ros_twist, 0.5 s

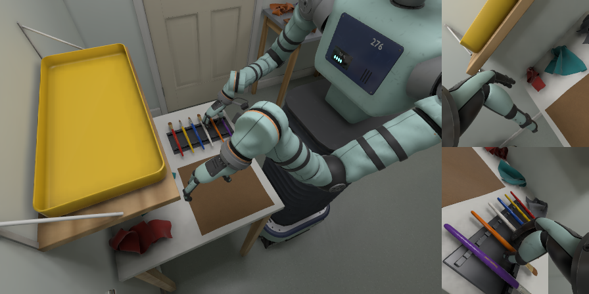R 387 -233 26, 1 0 -100, 100 1 1, 27, tips 12 19 104, 18 59 105, 3 59 105. L 547 122 245, 0 0 -100, -100 0 0, 81, tips 13 10 103, 18 -89 104, 3 -90 105. Base. Camera 626 338 709, -26 -54 -80, -92 40 3

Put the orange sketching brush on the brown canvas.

right_twist: {linear: {x: 0.000, y: 0.000, z: 0.000}, angular: {x: 0.00, y: 0.00, z: 0.00}}
right_gripper: {position: 0.011}
right_thumb: {thumb_x: 0.000, thumb_y: 0.011, thumb_z: 0.000}
right_index: {index_x: 0.000, index_y: -0.012, index_z: 0.000}
right_middle: {middle_x: 0.000, middle_y: -0.016, middle_z: -0.001}
left_twist: {linear: {x: 0.000, y: 0.000, z: 0.000}, angular: {x: 0.00, y: 0.00, z: 0.00}}
left_gripper: {position: 0.081}
left_thumb: {thumb_x: 0.000, thumb_y: 0.000, thumb_z: 0.000}
left_index: {index_x: 0.000, index_y: 0.000, index_z: 0.000}
left_middle: {middle_x: 0.000, middle_y: 0.000, middle_z: 0.000}
cmd_vel: {linear: {x: 0.000, y: 0.000}, angular: {z: 0.000}}
